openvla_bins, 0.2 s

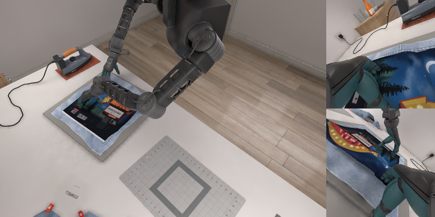R -331 -204 1412, -3 65 76, -51 64 -57, 96, tips 15 -12 123, 21 106 124, 4 105 125, -12 107 122. L -421 -26 1263, -2 64 77, 100 7 -3, 96, tips 16 7 123, 21 -106 124, 3 -107 125, -13 -107 122. Base. Camera 986, 1 -64 -77

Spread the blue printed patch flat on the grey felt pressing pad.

128 128 128 128 128 128 233 128 128 128 128 128 128 128 130 128 128 128 128 128 128 128 128 128 128 255 127 128 128 128 128 128 129 129 128 128 128 128 128 128 128
